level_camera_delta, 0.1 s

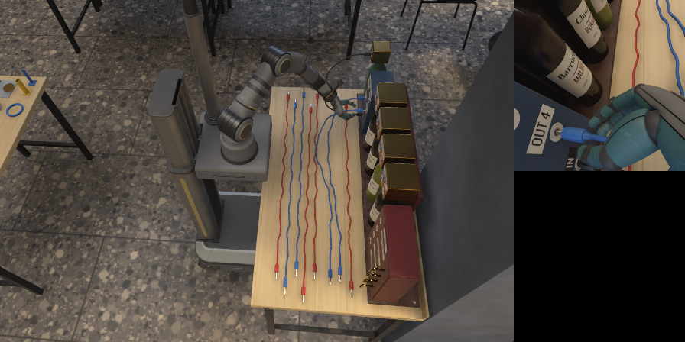R 347 1338 1122, 89 41 21, -7 57 -82, 22, tips 12 22 104, 18 57 106, 3 56 105. Base. Camera 1476, -5 85 52, 100 5 0

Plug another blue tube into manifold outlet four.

R500500500500500500491t500505500i500494500m500495500
